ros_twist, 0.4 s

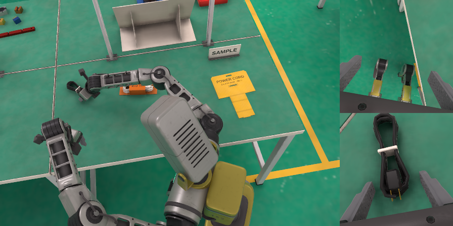R 691 -315 22, 55 -16 -82, -28 -96 0, 74. L 477 67 218, 0 0 -100, 0 -100 0, 110. Base. Camera -28 357 1201, 21 -49 -85, -95 -32 -4

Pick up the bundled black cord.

right_twist: {linear: {x: -0.003, y: 0.014, z: 0.047}, angular: {x: 0.00, y: 0.00, z: 0.11}}
right_gripper: {position: 0.020}
left_twist: {linear: {x: -0.108, y: -0.130, z: -0.038}, angular: {x: 0.08, y: -0.37, z: 0.20}}
left_gripper: {position: 0.104}
cmd_vel: {linear: {x: 0.000, y: 0.000}, angular: {z: 0.000}}
